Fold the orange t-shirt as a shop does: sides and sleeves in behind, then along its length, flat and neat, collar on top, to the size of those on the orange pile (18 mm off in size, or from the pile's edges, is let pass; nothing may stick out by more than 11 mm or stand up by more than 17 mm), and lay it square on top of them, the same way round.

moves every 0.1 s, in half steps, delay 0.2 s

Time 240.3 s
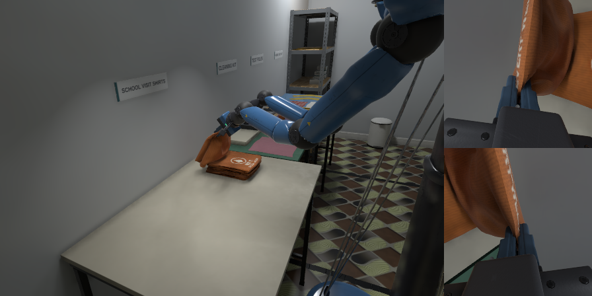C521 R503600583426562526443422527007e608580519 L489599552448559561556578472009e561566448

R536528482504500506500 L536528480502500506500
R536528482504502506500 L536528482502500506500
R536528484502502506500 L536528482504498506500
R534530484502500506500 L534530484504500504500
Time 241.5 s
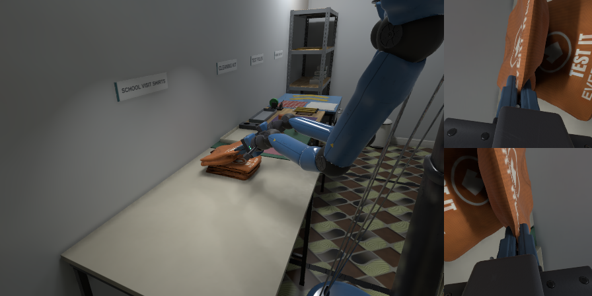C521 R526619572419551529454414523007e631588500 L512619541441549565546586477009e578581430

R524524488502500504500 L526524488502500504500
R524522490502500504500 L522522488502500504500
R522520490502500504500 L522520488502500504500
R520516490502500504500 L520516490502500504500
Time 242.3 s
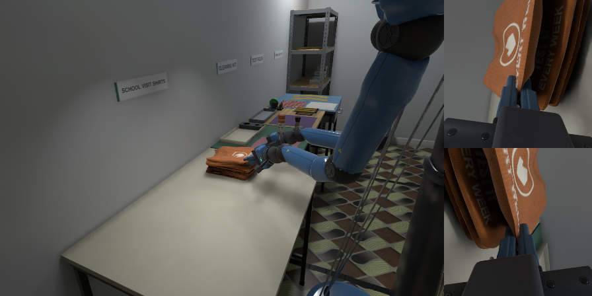C521 R536629567416546530459411520007e639588493 L522629537438543566541589480009e583583425

R510508496 L508508496500500502500
R506506498 L506504496
R504502498 L504502496
hold
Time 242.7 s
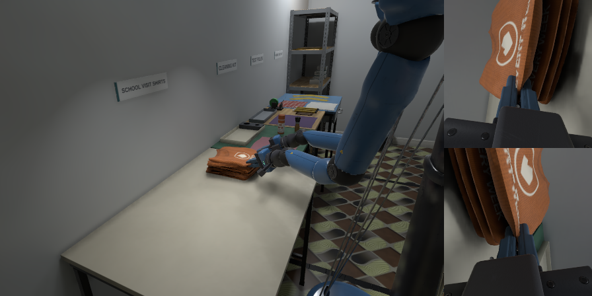C521 R539631566416544531460410519007e641588491 L524631536438542566540590481009e584584424

L502500500
hold
hold
hold
hold
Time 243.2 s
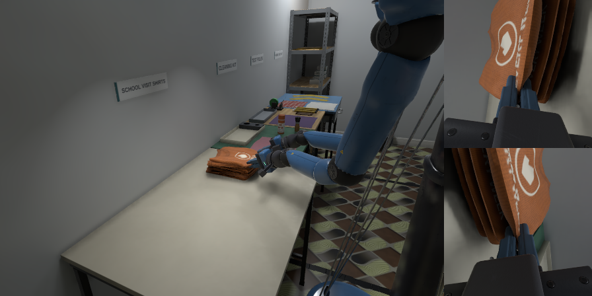C521 R539632566416544531460410519007e641588491 L525631535438542566540590481009e584584423

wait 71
R500498500500500502517 L500498498500500500516
R500496500500500502519 L500496498500500500518
R500494500 L500494500
R500490500 L500492500
R502492500 L502492498
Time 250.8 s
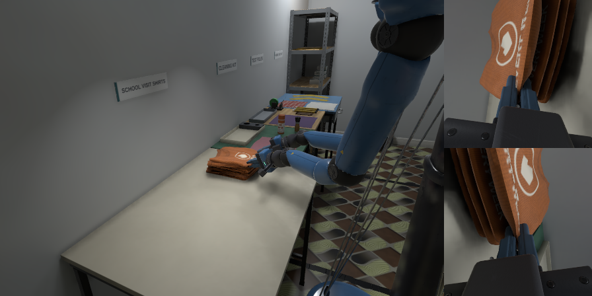C521 R539631566415544530460410519014e641588490 L525631535438542566540590481011e584584423

R502494500 L504496496
R504498498 L504496496
R508500496 L506498494
R512498496 L508500492
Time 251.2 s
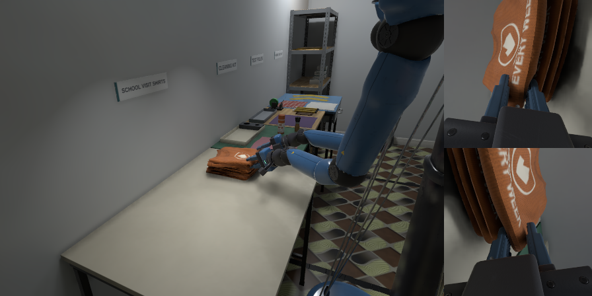C521 R539630566415544531460410519026e642588490 L525630535438542566540590481027e584584422

R514498494 L510498490
R516500492 L512498488
R520500492500500500504 L514500486500500500504
R520498494 L514500484
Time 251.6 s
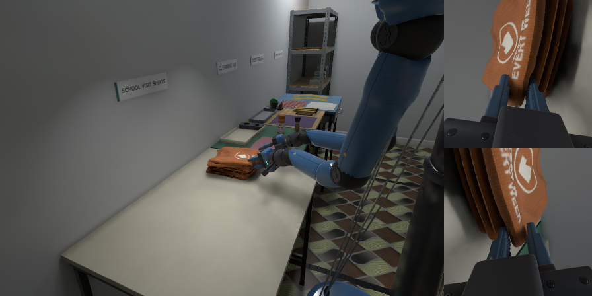C521 R542630565415544531460410519026e643588488 L527629533438542566540590481027e585585420

R520498492500500500512 L514498484502500500512
R520498492 L516500482
R522498492500500500518 L516498482500500500513
R520498492 L514496484
